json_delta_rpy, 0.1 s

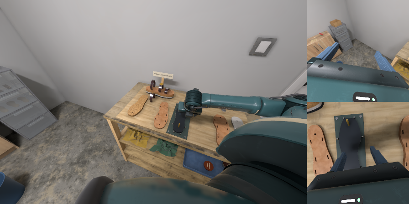R 399 -400 882, 32 -36 -88, -64 -77 8, 72. L 400 417 1234, 95 11 -29, -1 -92 -39, 110. Base. Head -26 40. Camera 106 -37 1324, 69 -33 -64, -43 -90 0

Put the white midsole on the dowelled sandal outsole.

{"right": {"position": {"x": -8.4, "y": -21.8, "z": -4.3}, "rotation": {"roll": 0.0, "pitch": 1.7, "yaw": 0.8}}}
